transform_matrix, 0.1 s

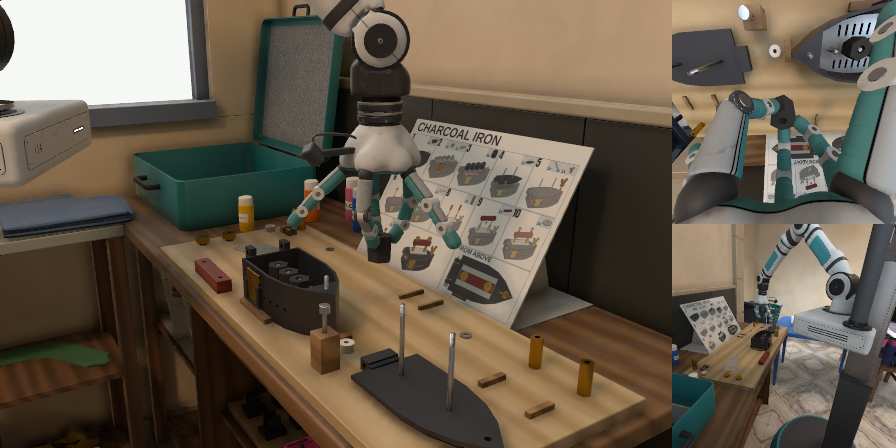R 614 -97 170, 1 0 -100, 54 84 0, 26, tips 0 -23 146, 113 -36 129, 11 16 149, -12 17 150, -112 -37 129. Base. Camera 473 -901 428, 10 95 -29, 99 -10 -1
matrix: -0.844 0.537 0.007 0.614 0.537 0.844 -0.004 -0.097 -0.008 0.000 -1.000 0.170; gripper: 0.026; thumb: 0.000 -0.023 0.146; index: 0.113 -0.036 0.129; middle: 0.011 0.016 0.149; ring: -0.012 0.017 0.150; little: -0.112 -0.037 0.129
base: 0.000 0.000 0.000

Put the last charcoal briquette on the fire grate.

matrix: -0.879 0.477 -0.002 0.559 0.477 0.879 -0.003 -0.067 0.001 -0.004 -1.000 0.171; gripper: 0.011; thumb: 0.000 -0.017 0.143; middle: 0.009 0.012 0.146; ring: -0.009 0.013 0.148; little: -0.112 -0.036 0.129
